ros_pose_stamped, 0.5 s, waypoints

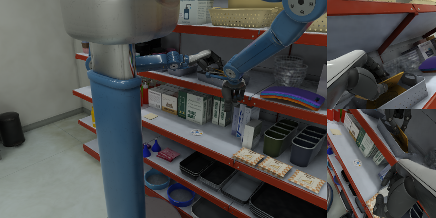R 287 -349 312, 0 -1 -100, 88 47 -1, 15, tips 24 41 155, 25 92 156, 9 62 105, -14 57 94, -30 56 85. L 504 -162 438, 53 -56 -64, -61 28 -74, 0, tips 21 -54 176, 33 -74 178, 9 -74 177, -14 -61 79, -31 -59 72. Camera -749 -886 809, 67 63 -40, 68 -73 -1
right_pose: {position: {x: 0.2865, y: -0.3486, z: 0.3119}, orientation: {x: 0.514, y: 0.858, z: -0.005, w: 0.002}}
right_gripper: {position: 0.0148}
right_thumb: {thumb_x: 0.0241, thumb_y: 0.0410, thumb_z: 0.1546}
right_index: {index_x: 0.0245, index_y: 0.0924, index_z: 0.1565}
right_middle: {middle_x: 0.0088, middle_y: 0.0618, middle_z: 0.1051}
right_ring: {ring_x: -0.0141, ring_y: 0.0571, ring_z: 0.0939}
right_little: {little_x: -0.0304, little_y: 0.0557, little_z: 0.0847}
left_pose: {position: {x: 0.5044, y: -0.1621, z: 0.4384}, orientation: {x: -0.440, y: 0.792, z: -0.410, w: 0.105}}
left_gripper: {position: 0.0000}
left_thumb: {thumb_x: 0.0212, thumb_y: -0.0544, thumb_z: 0.1758}
left_index: {index_x: 0.0330, index_y: -0.0737, index_z: 0.1778}
left_middle: {middle_x: 0.0092, middle_y: -0.0738, middle_z: 0.1772}
left_ring: {ring_x: -0.0141, ring_y: -0.0612, ring_z: 0.0794}
left_little: {little_x: -0.0312, little_y: -0.0594, little_z: 0.0723}

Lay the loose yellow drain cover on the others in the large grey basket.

right_pose: {position: {x: 0.2852, y: -0.3487, z: 0.3122}, orientation: {x: 0.512, y: 0.859, z: -0.002, w: 0.002}}
right_gripper: {position: 0.0147}
right_thumb: {thumb_x: 0.0240, thumb_y: 0.0411, thumb_z: 0.1545}
right_index: {index_x: 0.0244, index_y: 0.0919, index_z: 0.1563}
right_middle: {middle_x: 0.0085, middle_y: 0.0626, middle_z: 0.1054}
right_ring: {ring_x: -0.0137, ring_y: 0.0570, ring_z: 0.0941}
right_little: {little_x: -0.0300, little_y: 0.0556, little_z: 0.0844}
left_pose: {position: {x: 0.5010, y: -0.1610, z: 0.4321}, orientation: {x: -0.438, y: 0.816, z: -0.366, w: 0.093}}
left_thumb: {thumb_x: 0.0243, thumb_y: -0.0795, thumb_z: 0.1657}
left_index: {index_x: 0.0293, index_y: -0.0578, index_z: 0.1709}
left_middle: {middle_x: 0.0081, middle_y: -0.0622, middle_z: 0.1712}
left_ring: {ring_x: -0.0143, ring_y: -0.0615, ring_z: 0.0791}
left_little: {little_x: -0.0306, little_y: -0.0589, little_z: 0.0724}
